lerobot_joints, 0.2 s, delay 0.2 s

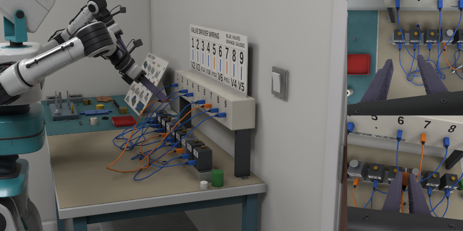R joints 118 20 -106 109 66 -73 91, 554 -22 242, 71 6 -70, 8 -100 0, 13. L joints 100 63 -61 112 87 -108 60, 467 324 324, 43 4 -90, 22 -97 7, 50. Torso joints 376. Base. Camera 264 -1794 626, 18 95 -24, 98 -19 -2
{"right_j1.pos": 117.5, "right_j2.pos": 19.5, "right_j3.pos": -105.6, "right_j4.pos": 108.9, "right_j5.pos": 66.1, "right_j6.pos": -72.7, "right_j7.pos": 91.2, "right_grip.pos": 10, "left_j1.pos": 100.3, "left_j2.pos": 63.0, "left_j3.pos": -60.9, "left_j4.pos": 111.7, "left_j5.pos": 87.3, "left_j6.pos": -108.3, "left_j7.pos": 59.6, "left_grip.pos": 39, "t1.pos": 376.1, "forward.pos": 0.0, "left.pos": 0.0, "turn_left.pos": 0.0}

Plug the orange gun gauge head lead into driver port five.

{"right_j1.pos": 113.2, "right_j2.pos": 4.3, "right_j3.pos": -104.7, "right_j4.pos": 87.3, "right_j5.pos": 67.5, "right_j6.pos": -69.8, "right_j7.pos": 85.5, "right_grip.pos": 0, "left_j1.pos": 100.2, "left_j2.pos": 63.1, "left_j3.pos": -60.9, "left_j4.pos": 111.7, "left_j5.pos": 87.4, "left_j6.pos": -108.2, "left_j7.pos": 59.5, "left_grip.pos": 39, "t1.pos": 376.4, "forward.pos": 0.0, "left.pos": 0.0, "turn_left.pos": 0.0}
